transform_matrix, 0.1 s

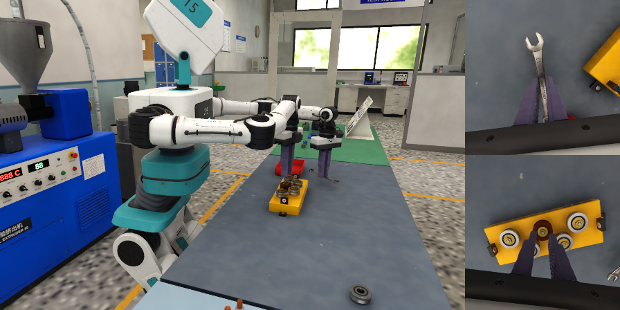R 427 118 107, 0 -1 -100, 51 86 0, 22. L 578 299 47, 0 0 -100, -80 -60 0, 12. Base. Camera 450 -1001 497, -20 94 -28, 98 20 0
right matrix: -0.859 0.512 0.001 0.427 0.512 0.859 -0.005 0.118 -0.004 -0.004 -1.000 0.107; gripper: 0.022
left matrix: 0.599 -0.801 -0.004 0.578 -0.801 -0.599 -0.001 0.299 -0.002 0.004 -1.000 0.047; gripper: 0.012
base: 0.000 0.000 0.000

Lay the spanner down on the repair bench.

right matrix: -0.860 0.510 0.001 0.426 0.510 0.860 -0.001 0.118 -0.001 0.000 -1.000 0.107
left matrix: 0.600 -0.800 -0.002 0.578 -0.800 -0.600 -0.002 0.299 0.000 0.003 -1.000 0.025; gripper: 0.000
